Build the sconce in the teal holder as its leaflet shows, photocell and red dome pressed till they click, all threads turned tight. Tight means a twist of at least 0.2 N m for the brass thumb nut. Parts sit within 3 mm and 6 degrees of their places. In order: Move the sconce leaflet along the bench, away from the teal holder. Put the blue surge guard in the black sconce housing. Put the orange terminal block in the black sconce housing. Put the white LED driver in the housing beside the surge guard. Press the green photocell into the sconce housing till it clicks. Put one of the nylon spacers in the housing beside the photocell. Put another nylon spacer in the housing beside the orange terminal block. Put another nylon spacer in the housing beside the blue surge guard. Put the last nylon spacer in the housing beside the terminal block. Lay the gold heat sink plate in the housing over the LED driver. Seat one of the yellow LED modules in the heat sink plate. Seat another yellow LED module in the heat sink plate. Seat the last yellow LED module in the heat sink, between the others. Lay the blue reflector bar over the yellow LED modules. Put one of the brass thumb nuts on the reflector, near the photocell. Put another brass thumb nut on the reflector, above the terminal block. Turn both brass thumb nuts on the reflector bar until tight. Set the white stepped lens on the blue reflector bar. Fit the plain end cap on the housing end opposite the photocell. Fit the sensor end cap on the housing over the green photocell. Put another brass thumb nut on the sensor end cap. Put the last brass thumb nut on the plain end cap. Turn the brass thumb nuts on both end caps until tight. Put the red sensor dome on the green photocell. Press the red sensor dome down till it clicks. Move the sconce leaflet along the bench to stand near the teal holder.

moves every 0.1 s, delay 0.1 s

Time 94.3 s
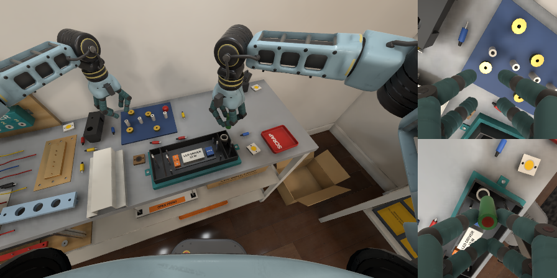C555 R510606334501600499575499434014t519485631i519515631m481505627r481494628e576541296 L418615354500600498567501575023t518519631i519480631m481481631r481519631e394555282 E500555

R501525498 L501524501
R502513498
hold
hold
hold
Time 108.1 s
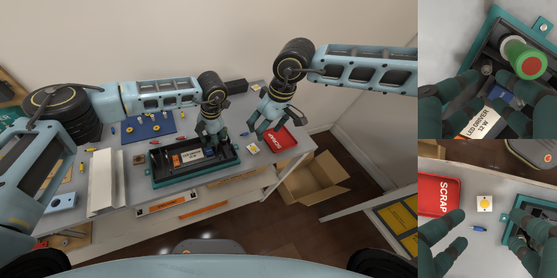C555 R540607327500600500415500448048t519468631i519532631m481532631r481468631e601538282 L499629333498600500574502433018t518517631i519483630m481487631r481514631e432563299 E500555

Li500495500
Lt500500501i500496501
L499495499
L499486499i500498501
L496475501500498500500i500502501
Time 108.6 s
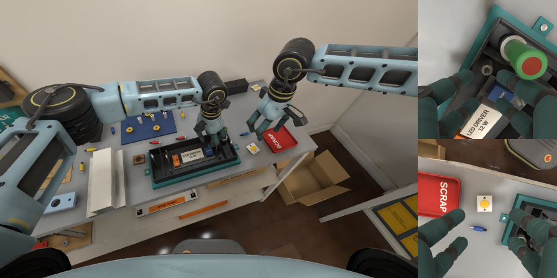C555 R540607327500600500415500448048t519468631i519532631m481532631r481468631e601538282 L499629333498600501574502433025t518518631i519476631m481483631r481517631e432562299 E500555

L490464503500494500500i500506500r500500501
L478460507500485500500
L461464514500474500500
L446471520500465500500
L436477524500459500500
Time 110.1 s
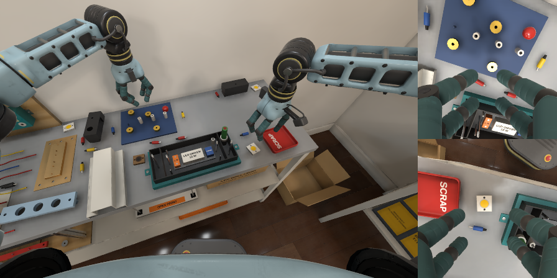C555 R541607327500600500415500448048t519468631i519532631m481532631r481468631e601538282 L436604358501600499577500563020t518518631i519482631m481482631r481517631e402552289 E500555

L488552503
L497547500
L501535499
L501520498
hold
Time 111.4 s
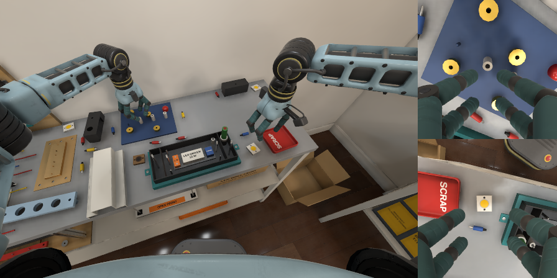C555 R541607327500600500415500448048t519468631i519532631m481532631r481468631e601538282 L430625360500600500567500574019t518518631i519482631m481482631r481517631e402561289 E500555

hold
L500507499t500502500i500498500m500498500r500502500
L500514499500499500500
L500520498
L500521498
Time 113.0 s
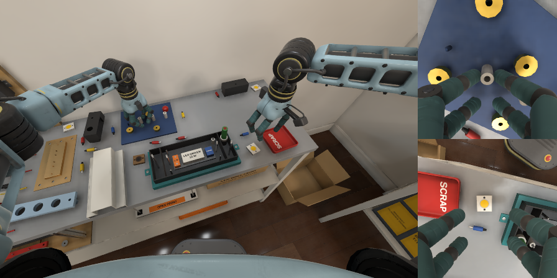C555 R541607327500600500415500448048t519468631i519532631m481532631r481468631e601538281 L430636360500600500566500575012t518513632i519486631m481485631r481513632e404565289 E500555

Lt500499499i500501499m500505500r500494499
Lm500505500r500494499
Li500501499m500505500r500495500
Lm500505500
Lt500497499i500504499m500502499r500498499
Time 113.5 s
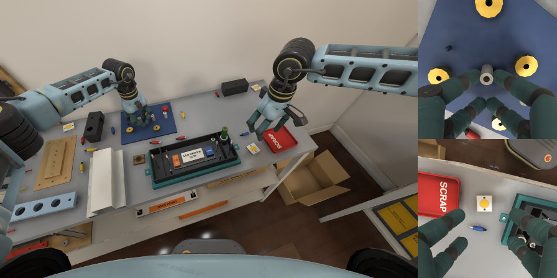C555 R541607327500600500415500448048t519468631i519532631m481532631r481468631e601538282 L430636360500600500566500575011t518513631i519485632m481492631r481506631e404565289 E500555

Lt500494498i500509496m500507496r500493496
Lt500491497i500514495m500511494r500488494
Li500514494m500512494r500488494
hold
Lt500492497
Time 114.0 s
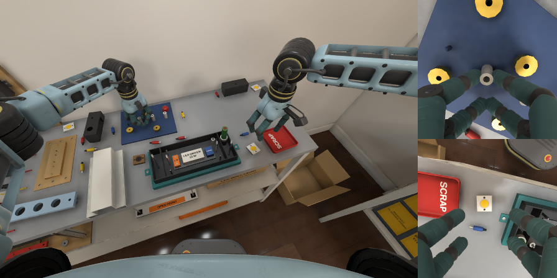C555 R541607327500600500415500448048t519468631i519532631m481532631r481468631e601538282 L430636360500600500566500575008t518511631i519487631m481493630r481505631e404565289 E500555

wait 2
L500489499e500492501
L501477498500499500500
L504463495500498500500
L509455488500496500500
L521454476500491500500
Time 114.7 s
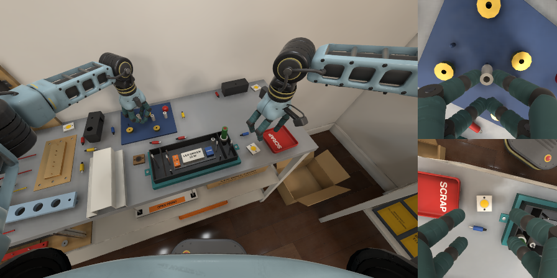C555 R541607327500600500415500448048t519468631i519532631m481532631r481468631e601538281 L431630360500600500566500575008t518511631i519487631m481493630r481505631e403561289 E500555

L532457464499486500500
L542462454499482500500
L547466449499480500500
L549468446499479500500
L550472445499479500500
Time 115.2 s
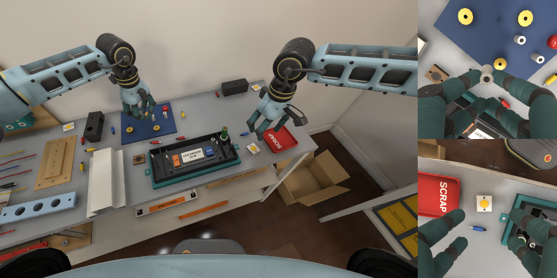C555 R541607327500600500415500448048t519468631i519532631m481532631r481468631e601538282 L444612346499600501550499587008t518511631i519487631m481493630r481505631e396554285 E500555

L549487446498479499500
L545505450498481499500
L533528463498486499500
L519543477499492499500
L509548489499496499500
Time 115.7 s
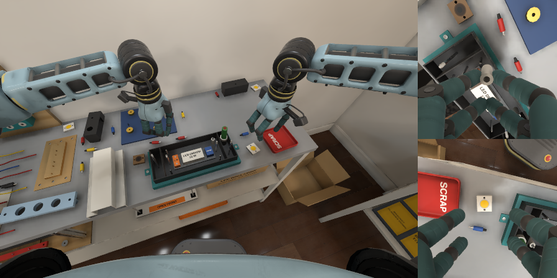C555 R540607327500600500415500448048t519468631i519532631m481532631r481468631e601538282 L463609325499600501524500597008t518511631i519487631m481493630r481505631e397554286 E500555

L503542495
L500526498e503509501
L500512499e502503501
L500503499e501498501
hold
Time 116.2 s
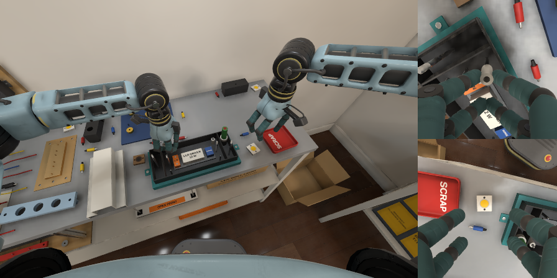C555 R541607327500600500415500448048t519468631i519532631m481532631r481468631e601538282 L465624323500600499520501598008t518511631i519487631m481493630r481505631e399560286 E500555

hold
hold
L499500499
L499503499500501500500
L498505499
L499506499
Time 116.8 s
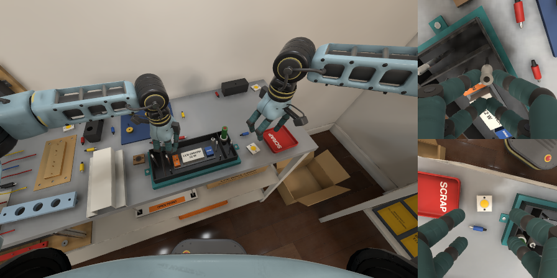C555 R541607327500600500415500448048t519468631i519532631m481532631r481468631e601538282 L465624323500600500520500598008t518511631i519487631m481493630r481505631e398559287 E500555

L499506499
L500507499
L500507499
L500507499
L500505499
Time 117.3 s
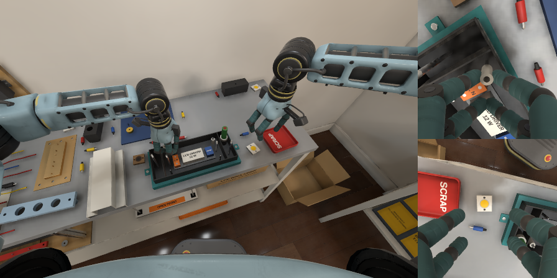C555 R541607327500600500415500448048t519468631i519532631m481532631r481468631e601538282 L465628323500600499521501598008t518511631i519487631m481493630r481505631e399560287 E500555

hold
hold
hold
Lt500494497i500510496m500509496r500491496
Lt500498499i500503499m500503499r500497499
Lt500501500i500499500m500499500r500501500
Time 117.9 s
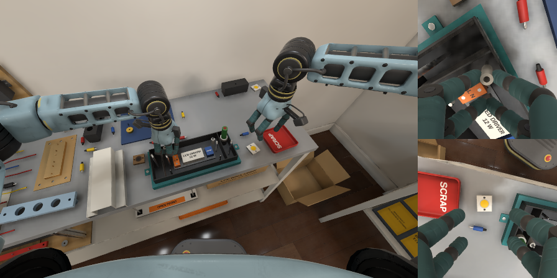C555 R541607327500600500415500448048t519468631i519532631m481532631r481468631e601538282 L465629323500600499521501598008t518511631i519487631m481493630r481505631e399561287 E500555

Lt500503500i500497500m500497500r500503500
Lt500505500i500495500m500495500r500505500
Lt500509500i500491500m500490500r500512500
Lt500505500i500496500m500491500r500512500
Lt500504500i500499500m500493500
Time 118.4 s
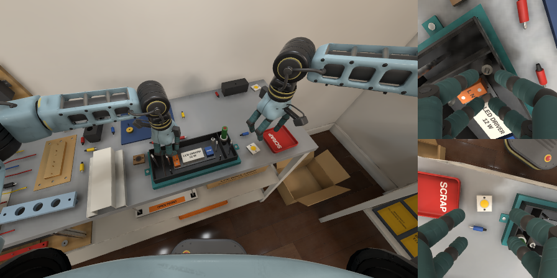C555 R541607327500600500415500448048t519468631i519532631m481532631r481468631e601538282 L465629323500600499521500598019t518517631i519481631m481487631r481511631e399561287 E500555

hold
Lt500500501
L500498499
L500490499t500499500
L499479500500501500500
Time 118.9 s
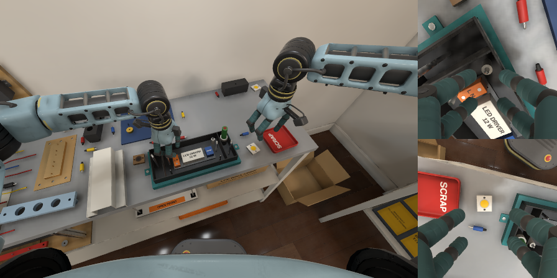C555 R541607327500600500415500448048t519468631i519532631m481532631r481468631e601538282 L465629323500600500521500598024t518520631i519480631m481481631r481520631e399561287 E500555

L496466505500504500500
L492459512500508500500
L484459526500515500500
L477462540500522500500
L470467551500528500500
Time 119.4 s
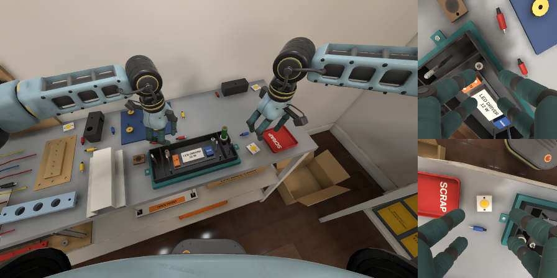C555 R540607327500600500415500448048t519468631i519532631m481532631r481468631e601538282 L461614329500600500532500595023t518519631i519480631m481481631r481520631e398556286 E500555

L467470557501532500500
L465473559501534501500
L466480559501534501500
L469500554501531501500
L474523546502526500500
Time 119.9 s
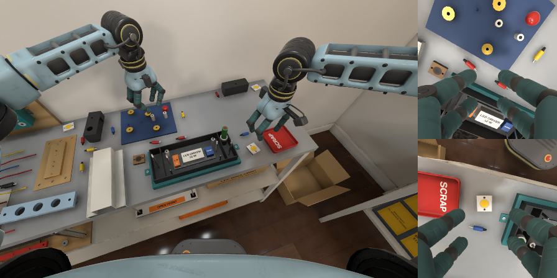C555 R541607327500600500415500448048t519468631i519532631m481532631r481468631e601538282 L448603353500600499572501570023t518519631i519480631m481481631r481520631e403551290 E500555

L482542530502517500500
L490550515
L496548504502503501500
L499540500
L500526499
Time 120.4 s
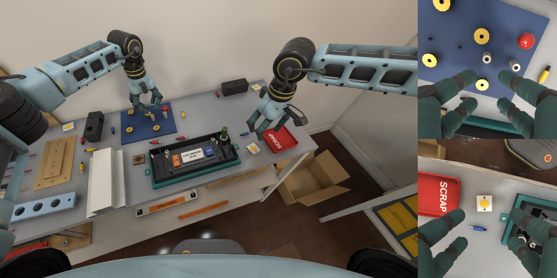C555 R541607327500600500415500448048t519468631i519532631m481532631r481468631e601538281 L442620363500600499584500554023t518519631i519480631m481481631r481520631e410557293 E500555

L500513499
hold
hold
hold
L500507498
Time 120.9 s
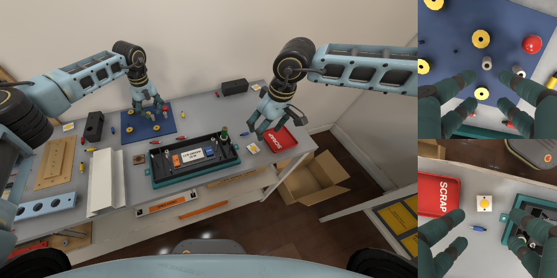C555 R541607327500600500415500448048t519468631i519532631m481532631r481468631e601538281 L442625363500600500584500554023t518519631i519480631m481481631r481520631e411560293 E500555

L500514498
L500521498
L500522498
L500520499
L500517498
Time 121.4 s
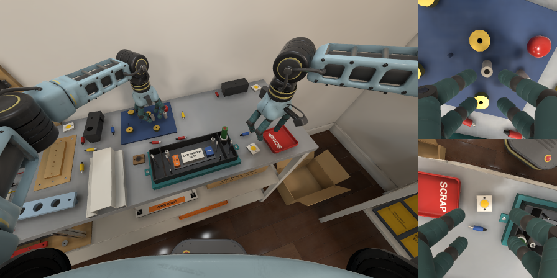C555 R541607327500600500415500448048t519468631i519532631m481532631r481468631e601538281 L442632363500600500584500554023t518519631i519480631m481481631r481520631e411563293 E500555

L500511499
hold
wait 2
L500499498
hold
hold
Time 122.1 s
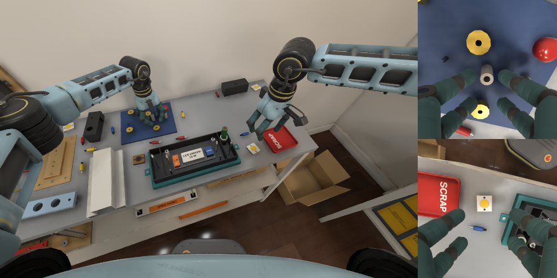C555 R541607327500600500415500448048t519468631i519532631m481532631r481468631e601538281 L442636363500600500584500554023t518519631i519480631m481481631r481520631e412565293 E500555

Lt500496500i500505500m500505500r500495500
hold
Lt500496500i500505500r500495500
Lt500496500i500505500m500505500r500495500
Lt500496500i500505500m500505500r500495500
Lt500496500i500505500m500505500r500495500
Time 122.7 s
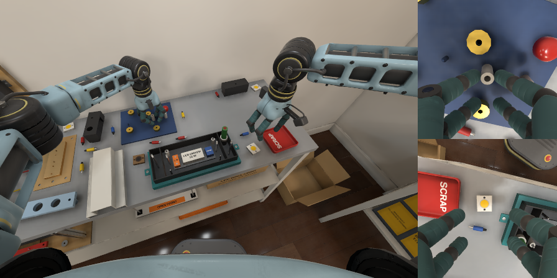C555 R541607327500600500415500448048t519468631i519532631m481532631r481468631e601538281 L442636363500600500584500554012t518514631i519486631m481486631r481514631e412565293 E500555

Lt500501500i500500499m500505500r500495500
Li500500499m500505500r500495500
Lm500505500r500495500
Lt500498499i500503499m500501499r500499499
Lt500495498i500508497m500505497r500495497
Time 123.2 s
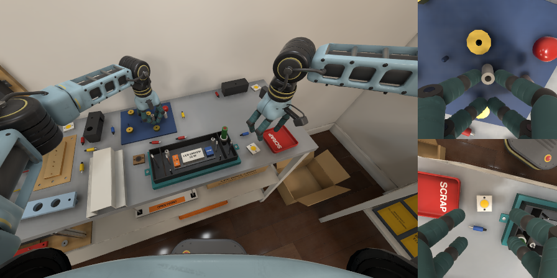C555 R541607327500600500415500448048t519468631i519532631m481532631r481468631e601538281 L442636363500600500584500554012t518515631i519486631m481493631r481507631e412565293 E500555

Lt500492497i500512495m500510495r500490495
Lt500491497i500514495m500511495r500488495
Li500513495r500489495
hold
hold
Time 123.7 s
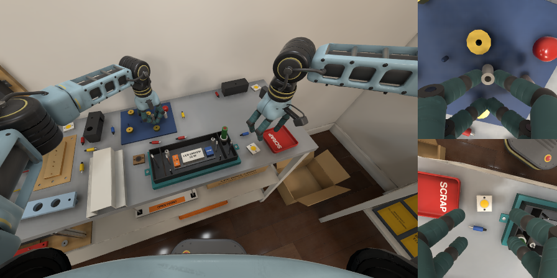C555 R541607327500600500415500448048t519468631i519532631m481532631r481468631e601538281 L442636363500600500584500554008t518512630i519488631m481494630r481506630e412565293 E500555

R510500499e505498495 L500488499
R521500499 L501475498
R530499499 L505460494501502500500
R533499499 L513451489500504500500
R531499499500501500500 L528452477500509500500
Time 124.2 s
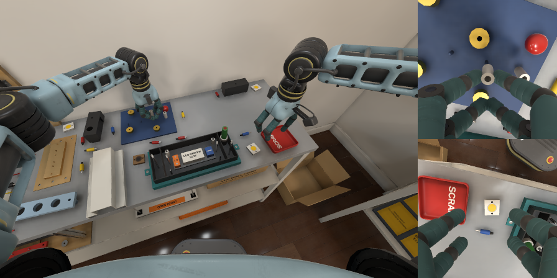C555 R547607327500600500415500448048t519468631i519532631m481532631r481468631e604538278 L442627362500600501585500553008t518512630i519488631m481494630r481506630e410562293 E500555

R526499499 L543458466499514500500e495479499
R517499500 L554467457499519500500e499484500
L560473452499521500500e505487503
R502500499 L562476450499522500500
L563478450499522500500
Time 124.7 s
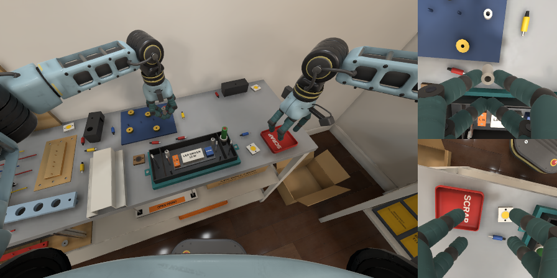C555 R556607327500600500414500448048t519468631i519532631m481532631r481468631e609539273 L462612348499600502595500533008t518512630i519488631m481494630r481506630e407555292 E500555

L564478450499522499500
L564479449499522499500
L564480449499522499500
L564483449499522500500
L560500452499521500500
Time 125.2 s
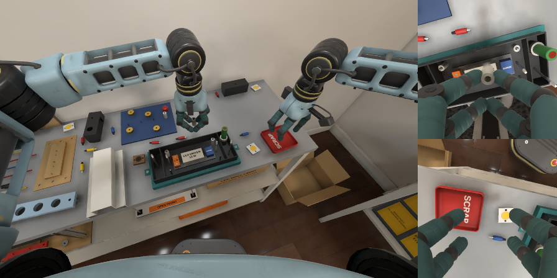C555 R556607327500600500414500448048t519468631i519532631m481532631r481468631e609539273 L489603327500600501600500501008t518512630i519488631m481494630r481506630e417551296 E500555

L553520457499519500500
L537541470499513499500
L520553483499508499500
L507553493
L501545497
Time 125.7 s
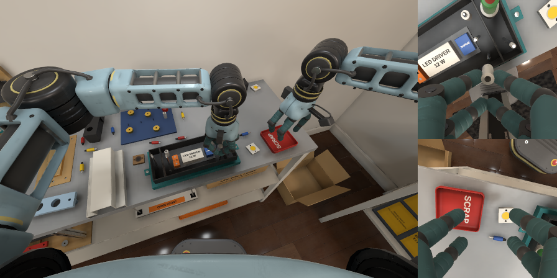C555 R556607327500600500414500448048t519468631i519532631m481532631r481468631e609539273 L506615314499600500598501480008t518512630i519488631m481494630r481506630e431555300 E500555

R499499499 L500529498
hold
hold
hold
L498500499
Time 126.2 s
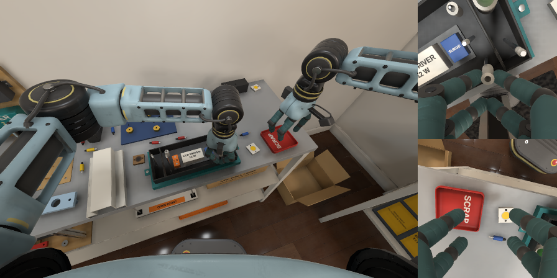C555 R556607327500600500414500448048t519468631i519532631m481532631r481468631e609539273 L507625313500600500598500479008t518512630i519488631m481494630r481506630e432561299 E500555

hold
L498501500
L498502500
L497504500
L498506500
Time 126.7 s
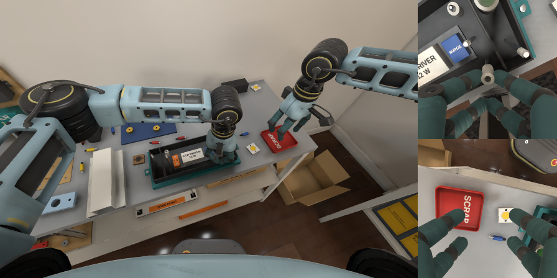C555 R556607327500600500414500448048t519468631i519532631m481532631r481468631e609539273 L507625313500600500598500479008t518512630i519488631m481494630r481506630e432561299 E500555

L498507500
L499507499
L499506499
L499506499
L499505499
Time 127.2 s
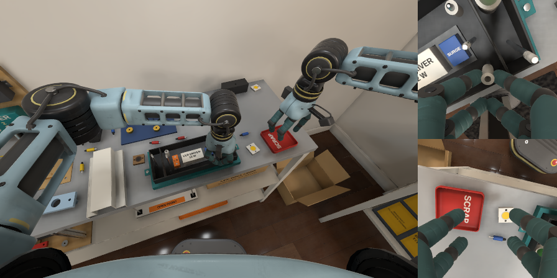C555 R556607327500600500414500448048t519468631i519532631m481532631r481468631e609539273 L506628313500600500598500479008t518512630i519488631m481494630r481506630e432562299 E500555

hold
hold
hold
hold
hold
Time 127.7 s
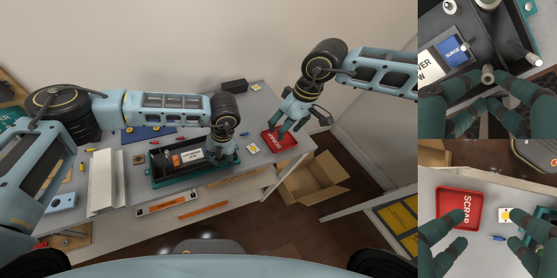C555 R556607327500600500414500448048t519468631i519532631m481532631r481468631e609539273 L506629313500600500598500479008t518512630i519488631m481494630r481506630e432563299 E500555

L498500499
hold
hold
hold
Lt500496499i500507498m500505498r500495498
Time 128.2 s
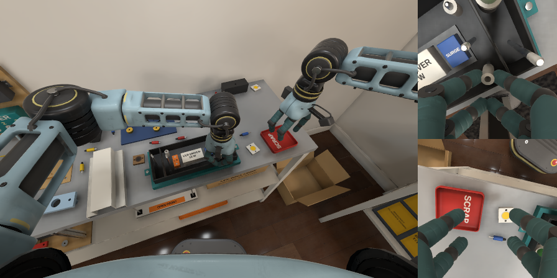C555 R556607327500600500414500448048t519468631i519532631m481532631r481468631e609539273 L506629313500600500598500479008t518512630i519488631m481494630r481506630e432563299 E500555

Lt500499500i500499500m500499500r500499500
Lt500502500i500498500m500498500r500502500
Lt500504500i500496500m500496500r500504500
Lt500508500i500493500m500490500r500511500
Li500495500m500490500r500511500
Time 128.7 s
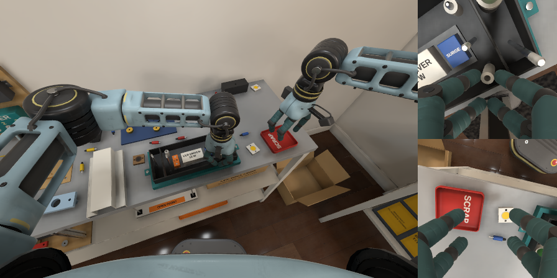C555 R556607327500600500414500448048t519468631i519532631m481532631r481468631e609539273 L506629313500600500598500479015t518516631i519485631m481491630r481509631e432563299 E500555

L499499499t500502500
Lm500493501r500505500
Lm500496501
hold
L499494499
L498485499
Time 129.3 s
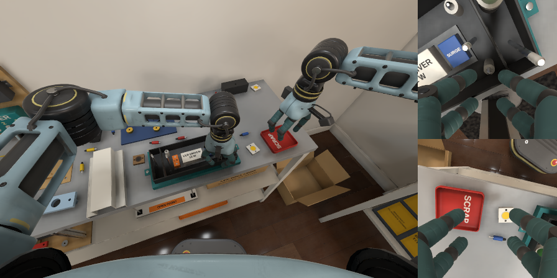C555 R556607327500600500414500448048t519468631i519532631m481532631r481468631e609539273 L506629313500600500598500479022t518519631i519481631m481481631r481519631e432563299 E500555

L494473502500499500500
L489463508500498500500
L480460518500495500500
L468465530500491500500
L457472541500488500500
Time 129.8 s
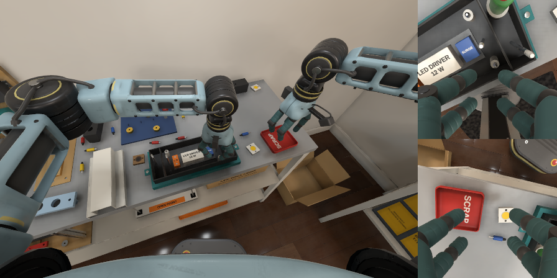C555 R556607327500600500414500448048t519468631i519532631m481532631r481468631e609539273 L503618316500600500598500482022t518519631i519481631m481480631r481519631e428558299 E500555

L450477548500486500500
L447480550500485500500
L446481551500485500500
L446481551501485500500
L446481551501485501500
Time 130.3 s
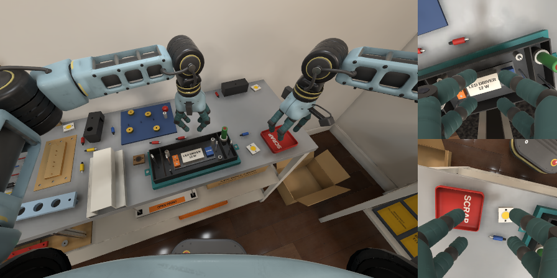C555 R556607327500600500414500448048t519468631i519532631m481532631r481468631e609539273 L483608336501600500600499501022t518519631i519481631m481480631r481519631e417553296 E500555

L447483551501485501500
L446485551500485501500
L450499548501486500500
L456519542501488500500
L467539531501491501500
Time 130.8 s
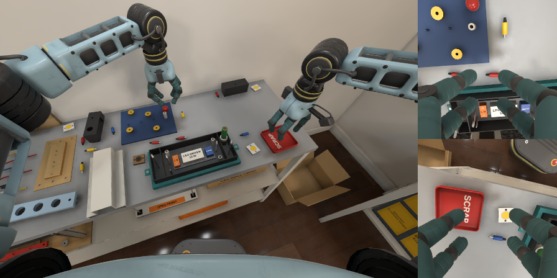C555 R556607327500600500414500448048t519468631i519532631m481532631r481468631e609539273 L461602358501600499597499523022t518519631i519481631m481480631r481519631e415551296 E500555

L480551518
L491552507
L498547501
L500534499
L501519498
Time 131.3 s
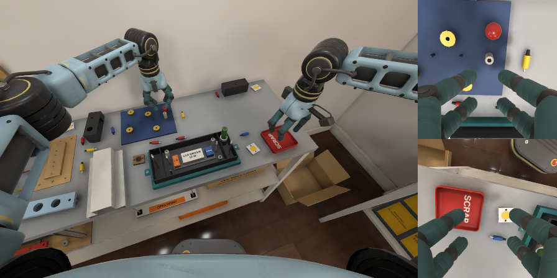C555 R556607327500600500414500448048t519468631i519532631m481532631r481468631e609539273 L452620366500600499595500531022t518519631i519481631m481480631r481519631e420559297 E500555

hold
hold
L500500499
hold
hold
L501507499
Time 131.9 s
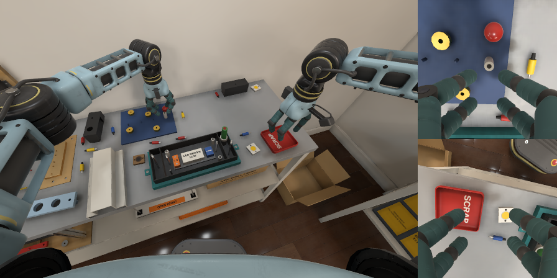C555 R556607327500600500414500448048t519468631i519532631m481532631r481468631e609539273 L452625366500600500595500531022t518519631i519481631m481480631r481519631e420561297 E500555

L502514498
L502520498
L501521498
L500520499
L500517498
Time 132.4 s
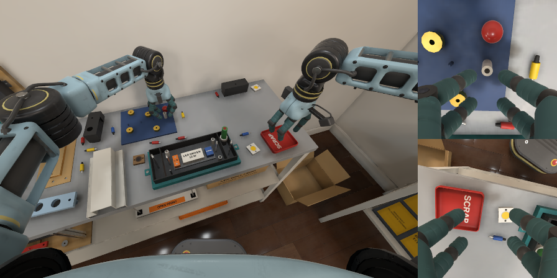C555 R556607327500600500414500448048t519468631i519532631m481532631r481468631e609539273 L453631366500600500595500531022t518519631i519481631m481480631r481519631e422563297 E500555

L500511498
hold
hold
hold
hold
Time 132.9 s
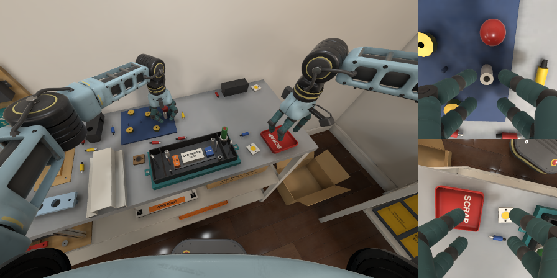C555 R556607327500600500414500448048t519468631i519532631m481532631r481468631e609539273 L453636366500600500595500531022t518519631i519481631m481480631r481519631e423566297 E500555

Lt500496500i500506500m500505500r500496500
hold
Lt500496500m500505500r500496500
Lt500496500i500506500m500505500r500496500
Lt500496500i500506500m500505500r500496500
Lt500501500i500501499m500505500r500496500
